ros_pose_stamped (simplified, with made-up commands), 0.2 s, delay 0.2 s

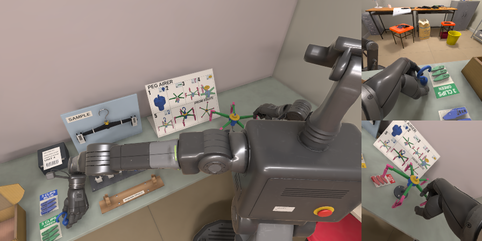R 411 -51 993, 19 8 -98, 79 58 20, 19, tips 15 23 124, 15 71 126, 7 44 74, -10 40 66, -22 39 60. L -19 764 818, -37 46 -81, 78 63 0, 22, tips 15 -21 124, 15 -73 125, 6 -43 74, -10 -40 66, -21 -39 60. Base. Camera -364 306 1709, 73 2 -68, 4 -100 1
right_pose: {position: {x: 0.4113, y: -0.0508, z: 0.9930}, orientation: {x: 0.453, y: 0.885, z: 0.080, w: 0.068}}
right_gripper: {position: 0.0195}
right_thumb: {thumb_x: 0.0150, thumb_y: 0.0228, thumb_z: 0.1241}
right_index: {index_x: 0.0151, index_y: 0.0706, index_z: 0.1256}
right_middle: {middle_x: 0.0066, middle_y: 0.0439, middle_z: 0.0743}
right_ring: {ring_x: -0.0099, ring_y: 0.0398, ring_z: 0.0660}
right_little: {little_x: -0.0216, little_y: 0.0387, little_z: 0.0599}
left_pose: {position: {x: -0.0187, y: 0.7635, z: 0.8178}, orientation: {x: -0.409, y: -0.859, z: -0.134, w: 0.278}}
left_gripper: {position: 0.0220}
left_thumb: {thumb_x: 0.0154, thumb_y: -0.0211, thumb_z: 0.1240}
left_index: {index_x: 0.0154, index_y: -0.0729, index_z: 0.1254}
left_middle: {middle_x: 0.0062, middle_y: -0.0434, middle_z: 0.0741}
left_ring: {ring_x: -0.0096, ring_y: -0.0401, ring_z: 0.0660}
left_little: {little_x: -0.0211, little_y: -0.0395, little_z: 0.0596}
base: {forward: 0.0000, left: 0.0000, turn_left: 0.000}

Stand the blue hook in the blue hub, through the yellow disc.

right_pose: {position: {x: 0.4116, y: -0.0508, z: 0.9928}, orientation: {x: 0.453, y: 0.885, z: 0.080, w: 0.068}}
right_gripper: {position: 0.0197}
right_thumb: {thumb_x: 0.0153, thumb_y: 0.0225, thumb_z: 0.1240}
right_index: {index_x: 0.0149, index_y: 0.0703, index_z: 0.1256}
right_middle: {middle_x: 0.0066, middle_y: 0.0440, middle_z: 0.0745}
right_ring: {ring_x: -0.0100, ring_y: 0.0398, ring_z: 0.0656}
right_little: {little_x: -0.0214, little_y: 0.0387, little_z: 0.0599}
left_pose: {position: {x: -0.0189, y: 0.7644, z: 0.8156}, orientation: {x: -0.409, y: -0.859, z: -0.135, w: 0.278}}
left_gripper: {position: 0.0180}
left_thumb: {thumb_x: 0.0154, thumb_y: -0.0251, thumb_z: 0.1240}
left_index: {index_x: 0.0154, index_y: -0.0679, index_z: 0.1254}
left_middle: {middle_x: 0.0062, middle_y: -0.0434, middle_z: 0.0735}
left_ring: {ring_x: -0.0096, ring_y: -0.0400, ring_z: 0.0654}
left_little: {little_x: -0.0209, little_y: -0.0394, little_z: 0.0597}
base: {forward: 0.0000, left: -0.0001, turn_left: 0.000}
